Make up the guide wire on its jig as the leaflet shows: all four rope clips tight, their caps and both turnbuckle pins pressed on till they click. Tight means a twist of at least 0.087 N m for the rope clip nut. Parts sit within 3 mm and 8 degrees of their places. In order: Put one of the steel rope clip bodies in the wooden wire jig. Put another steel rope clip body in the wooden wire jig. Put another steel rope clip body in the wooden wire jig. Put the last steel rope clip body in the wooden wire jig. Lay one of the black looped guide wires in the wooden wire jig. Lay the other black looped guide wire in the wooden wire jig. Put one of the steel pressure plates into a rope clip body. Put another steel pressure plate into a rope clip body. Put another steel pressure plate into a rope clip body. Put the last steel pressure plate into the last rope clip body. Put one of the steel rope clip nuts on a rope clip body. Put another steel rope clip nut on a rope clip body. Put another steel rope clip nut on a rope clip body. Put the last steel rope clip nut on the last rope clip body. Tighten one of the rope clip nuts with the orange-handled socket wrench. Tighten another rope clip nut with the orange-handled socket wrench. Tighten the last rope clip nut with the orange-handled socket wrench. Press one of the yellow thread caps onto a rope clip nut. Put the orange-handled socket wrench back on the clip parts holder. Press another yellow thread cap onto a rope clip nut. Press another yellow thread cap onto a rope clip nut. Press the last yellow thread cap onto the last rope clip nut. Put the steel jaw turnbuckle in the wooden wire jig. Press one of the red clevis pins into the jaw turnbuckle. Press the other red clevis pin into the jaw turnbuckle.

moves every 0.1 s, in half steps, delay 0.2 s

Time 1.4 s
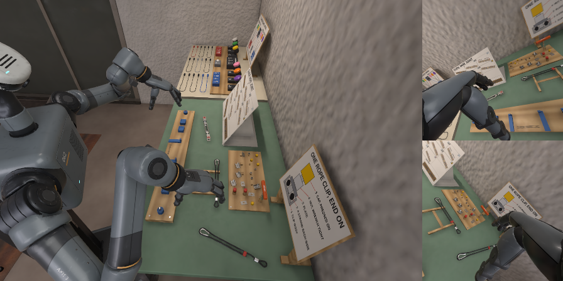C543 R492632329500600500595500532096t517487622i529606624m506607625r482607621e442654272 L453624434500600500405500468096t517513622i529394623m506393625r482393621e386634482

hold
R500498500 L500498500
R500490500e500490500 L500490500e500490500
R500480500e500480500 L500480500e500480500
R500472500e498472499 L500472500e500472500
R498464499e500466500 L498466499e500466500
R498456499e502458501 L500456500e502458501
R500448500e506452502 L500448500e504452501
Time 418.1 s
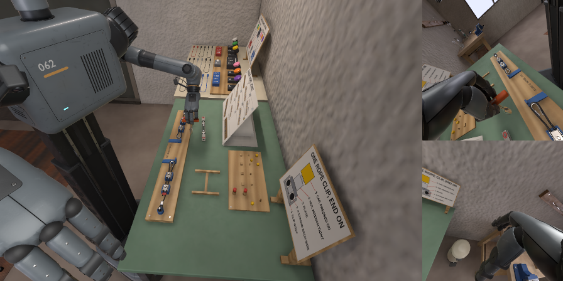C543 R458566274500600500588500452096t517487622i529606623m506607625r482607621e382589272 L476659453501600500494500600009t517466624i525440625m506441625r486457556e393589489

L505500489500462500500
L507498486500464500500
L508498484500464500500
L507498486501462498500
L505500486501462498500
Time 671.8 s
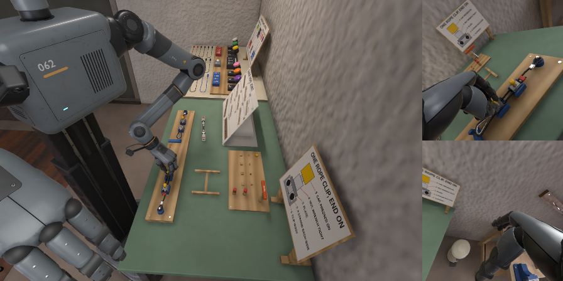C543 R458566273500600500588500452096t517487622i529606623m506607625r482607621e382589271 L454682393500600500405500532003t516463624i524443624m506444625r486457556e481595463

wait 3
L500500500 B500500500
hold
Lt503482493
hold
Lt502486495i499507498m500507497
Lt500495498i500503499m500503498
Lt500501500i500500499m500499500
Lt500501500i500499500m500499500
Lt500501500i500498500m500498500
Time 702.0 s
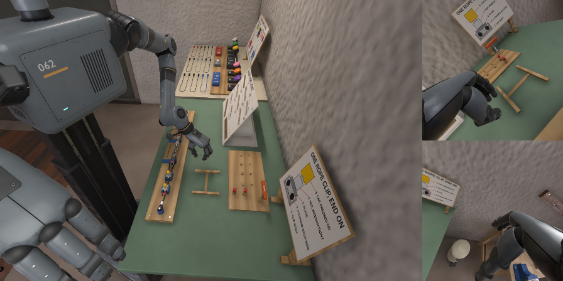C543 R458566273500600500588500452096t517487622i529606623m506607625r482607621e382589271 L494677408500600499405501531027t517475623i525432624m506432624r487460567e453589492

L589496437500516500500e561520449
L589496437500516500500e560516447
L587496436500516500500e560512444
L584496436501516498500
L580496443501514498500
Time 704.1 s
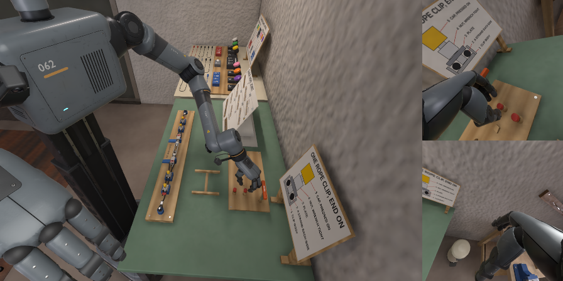C543 R458566273500600500588500452096t517487622i529606623m506607625r482607621e382589271 L538682373500600500417500556027t517475623i525431624m506432624r487460567e480599460

L500520500e497506493
L500518500e499504494
L500514500e499504494
L500508500
L500504500
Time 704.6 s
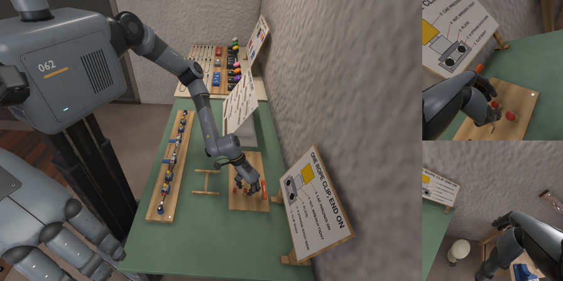C543 R458566273500600500588500452096t517487622i529606623m506607625r482607621e382589271 L538688373500600500417500556027t517475623i525431624m506432624r487460567e479600458

hold
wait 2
Lt500495500i500504500m500504500
hold
Lt500495500i500504500m500504500
Lt500496500i500504500m500504500
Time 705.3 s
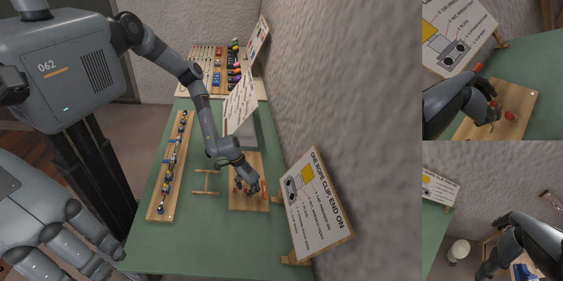C543 R458566273500600500588500452096t517487622i529606623m506607625r482607621e382589271 L538688373500600500417500556024t517473623i525433624m506433624r487460567e479601458

Lt500497500i500504500m500504500
Lt500497500i500504500m500504500
Lt500496500i500505500m500504500
Li500505500m500504500
Lt500496500i500505500m500505500
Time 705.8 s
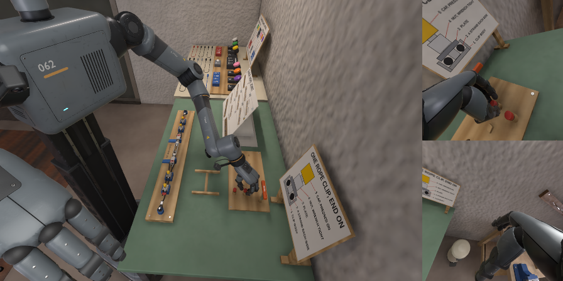C543 R458566273500600500588500452096t517487622i529606623m506607625r482607621e382589271 L538688373500600500417500556013t517468623i525439625m506439624r487460567e479601458

Lt500501500i500505500m500499500
Lt500497499i500501499m500501499r500500499
Lt501493498i500501499m500502499r500500497
Lt501493498
Lt501495499r500500497
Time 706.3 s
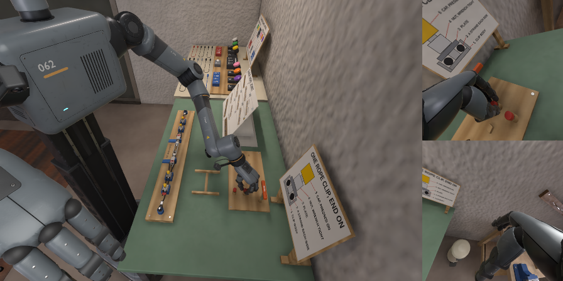C543 R458566273500600500588500452096t517487622i529606623m506607625r482607621e382589271 L538688373500600500417500556008t516467624i524443625m506441624r487460566e479601458

Li500503499r500500497
hold
Lt500496499r500499498
L500494500
L500482500r500499499
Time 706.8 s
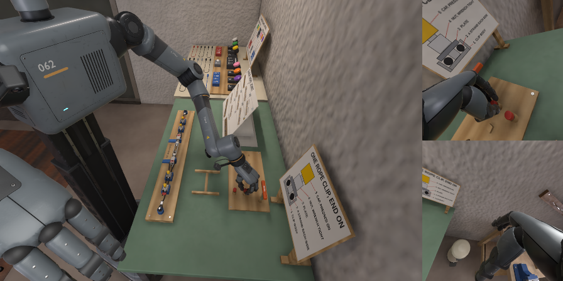C543 R458566273500600500588500452096t517487622i529606623m506607625r482607621e382589271 L538688373500600500417500556007t517466624i524442625m506441625r487460562e479601458

L497468501t500495499m500503499
L491456503r500500499
L469458513500498500500
L442470526500496500500
L419486537500494500500e466490557
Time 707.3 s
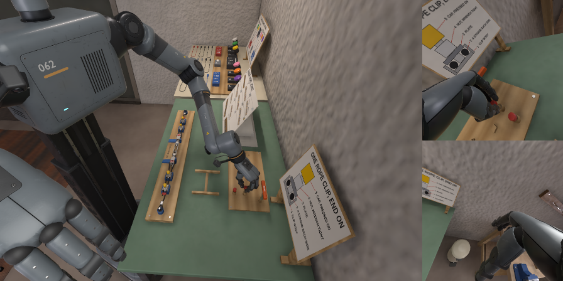C543 R458567273500600500588500452096t517487622i529606623m506607625r482607621e382589271 L536681373500600500417500556007t517466624i524443624m506442625r487459560e479597463

L410492543500492500500t500494498r500499499
L405496544500492500500
L403498543502492501500
L403498543502492501500m500504498
L403498543499490502500e450488546
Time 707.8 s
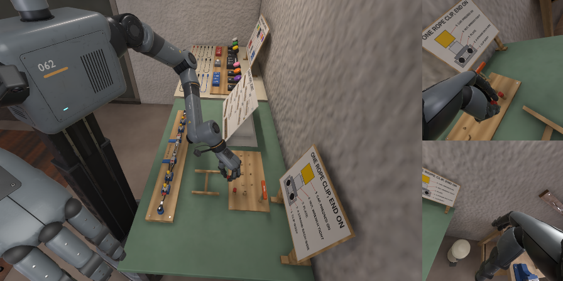C543 R458566274500600500588500452096t517487622i529606623m506607625r482607621e382589271 L514677384500600500414500550007t516465623i524443624m506441625r487458559e467596478

L405498544499490502500e452486542
L405498544502492501500e449486540
L405498544502492501500e448486537
L403498543500492500500e448482535
L407500541500492500500
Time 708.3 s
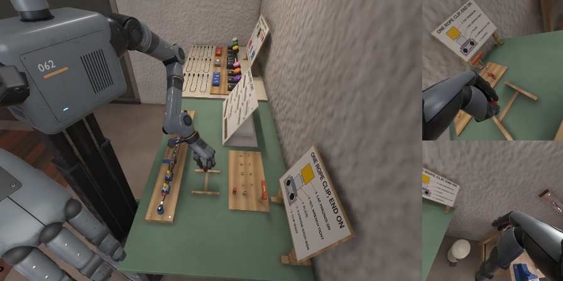C543 R458566273500600500588500452096t517487622i529606623m506607625r482607621e382589271 L489676396500600500410500543007t516465623i524443624m506442625r487458559e454592490

L413500540500492500500
L422500537502494501500
L430500532502494501500
L440502527e474486514
L451504522500496500500e483488510
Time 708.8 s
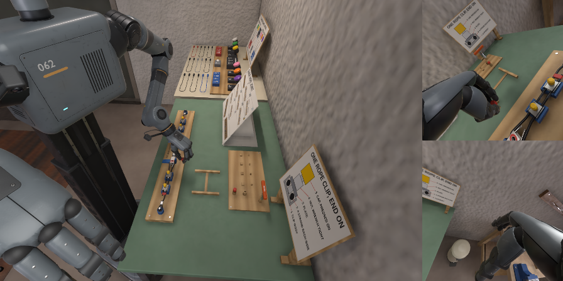C543 R458566273500600500588500452096t517487622i529606623m506607625r482607621e382589271 L466675406500600500407500536007t516465623i524443624m506442625r487458559e441588497

L464508517
L476514510
L488512504
hold
hold
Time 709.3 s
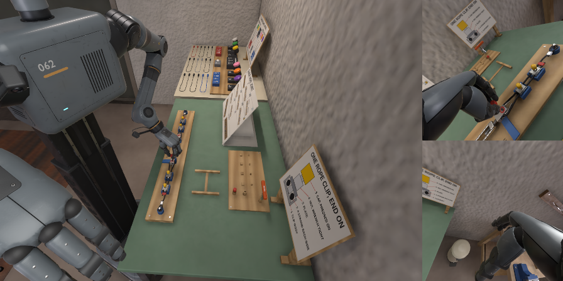C543 R458566273500600500588500452096t517487622i529606623m506607625r482607621e382589271 L455677411500600500406500534007t516465623i524443624m506442625r487458559e437586498

hold
hold
L499500502
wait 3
L500502500
L502504501
L502504501
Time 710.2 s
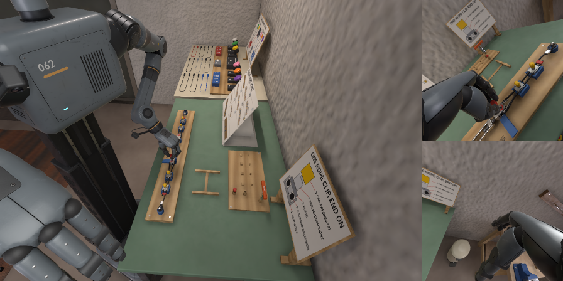C543 R458566273500600500588500452096t517487622i529606623m506607625r482607621e382589271 L455677411500600500406500534007t516465623i524443624m506442625r487458559e437586498

hold
L500502500
L500504500
hold
L500502500
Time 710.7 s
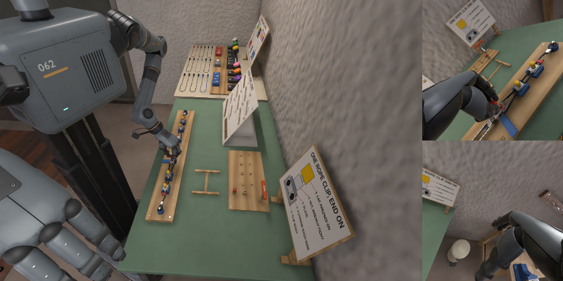C543 R458566273500600500588500452096t517487622i529606623m506607625r482607621e382589271 L455678411500600500406500534007t516465623i524443624m506442625r487458559e437587498

L500502500
L500502500
L498504499
L498506499
L500506500
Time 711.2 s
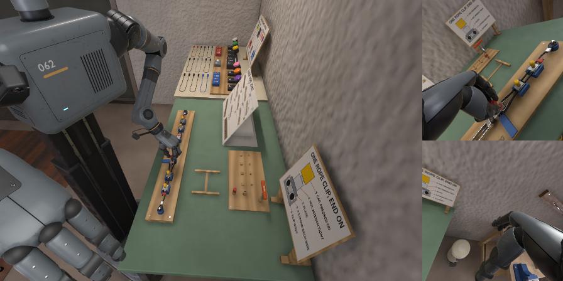C543 R458566273500600500588500452096t517487622i529606623m506607625r482607621e382589271 L455679411500600500406500534007t516465623i524443624m506442625r487458559e437587498

L500506500
L500508500t501495498
L500510500
L500510500
L500498500
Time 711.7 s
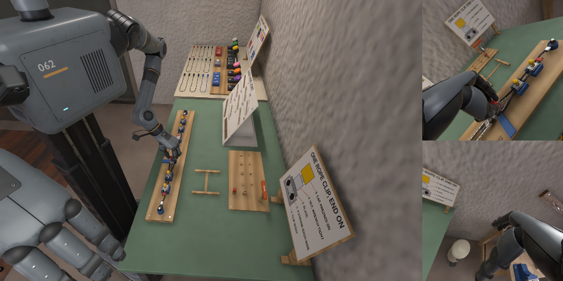C543 R458566273500600500588500452096t517487622i529606623m506607625r482607621e382589271 L455681411500600500406500534007t517466623i524443624m506442624r487458559e436588497

hold
hold
hold
hold
hold
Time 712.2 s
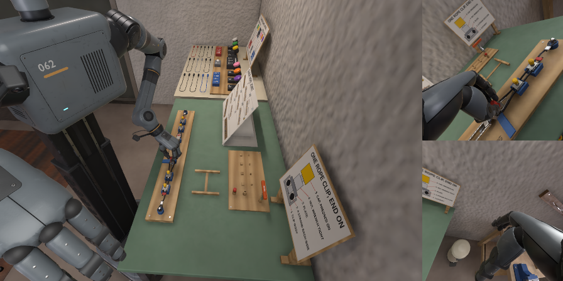C543 R458566273500600500588500452096t517487622i529606623m506607625r482607621e382589271 L455681411500600500406500534007t517466623i524443624m506442624r487458559e436588497

L499500502
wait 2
L499500502
hold
L500502500
hold
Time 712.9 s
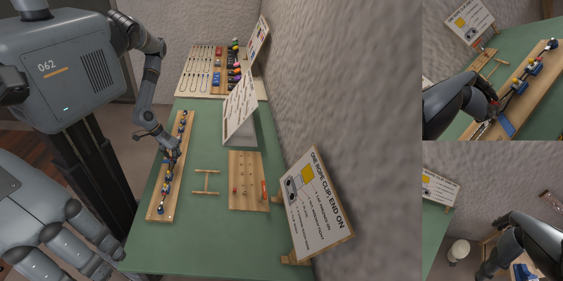C543 R458566273500600500588500452096t517487622i529606623m506607625r482607621e382589271 L455681411500600500406500534007t517466623i524443624m506442624r487458559e436588497

L500502500
L500502500
L500504500
hold
L501504503
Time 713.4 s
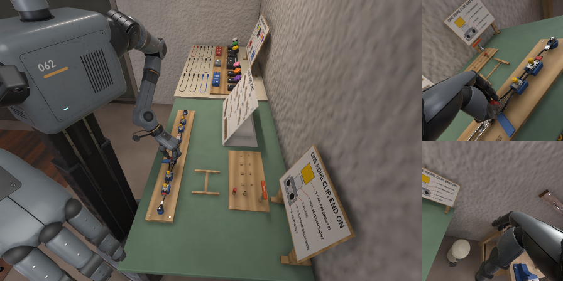C543 R458566273500600500588500452096t517487622i529606623m506607625r482607621e382589271 L455682411500600500406500534007t517466623i524443624m506442624r487458559e436589497

L501504503
hold
hold
Lt500496500i500502500m500502499
Lt500499500i500501500m500501500
Lt500501500i500499500m500499500
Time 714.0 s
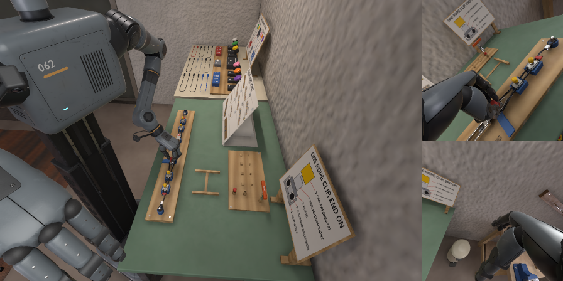C543 R458566273500600500588500452096t517487622i529606623m506607625r482607621e382589271 L455682411500600500406500534007t517466623i524443624m506442624r487458559e436589497

Li500498500m500499500
Lt500502500i500497500m500498500
L500502500t500503500i500497500m500497500
hold
Lt500501500i500497500m500497500r500500501
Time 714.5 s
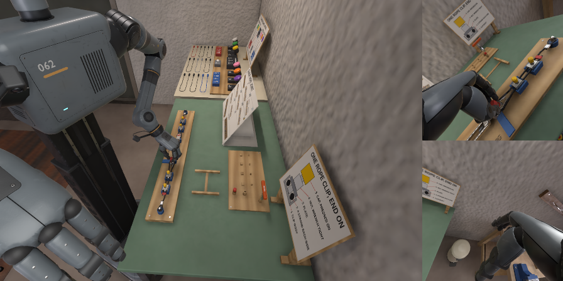C543 R458566273500600500588500452096t517487622i529606623m506607625r482607621e382589271 L455682412500600500406500534011t517468623i525440625m506440625r487458559e436589497

Li500497500r500501504
Lr500501505
Lt500501500m500499500r500501505
Lr500501504
L500496500
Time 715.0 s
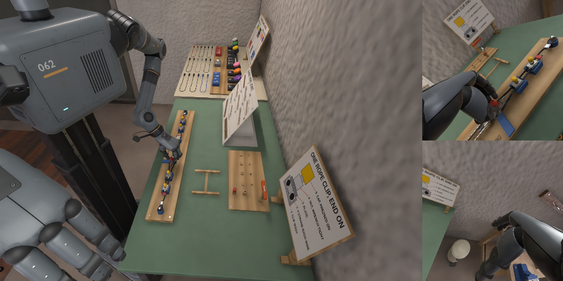C543 R458566273500600500588500452096t517487622i529606623m506607625r482607621e382589271 L455683412500600500406500534017t517469623i525436625m506437625r487459564e436589497

L500488500
L500482500
L500480500
L500482500
L500490500
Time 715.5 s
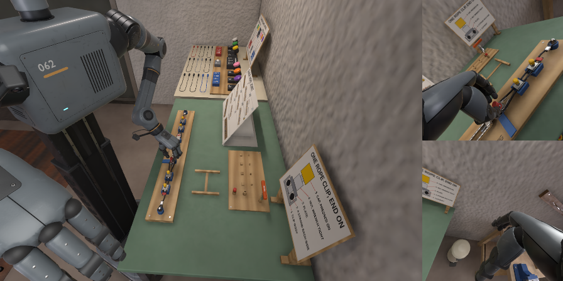C543 R458566273500600500588500452096t517487622i529606623m506607625r482607621e382589271 L455680411500600500406500534018t517470623i525436625m506436625r487460566e436588498

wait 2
Lt500498500i500503500m500503500
Lt500496500i500505500m500505500
L500498500i500505500m500505500
Lt500496500i499505500m500505500
Lt500497500i499505500m500505500
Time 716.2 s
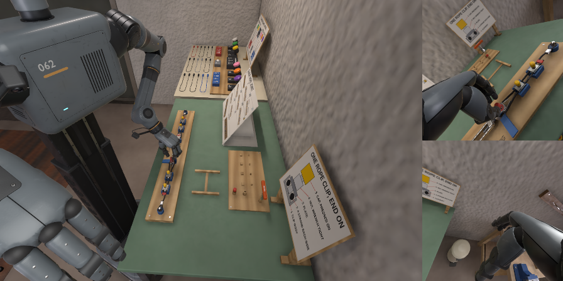C543 R458566273500600500588500452096t517487622i529606623m506607625r482607621e382589271 L455678411500600500406500534012t517468623i525440625m506440625r487460566e436586498

Lt500497500i499506500m500505500
Lt500497501i499506500m500505500
Lt500496501m500504500
Lt500496500
Lt500498499
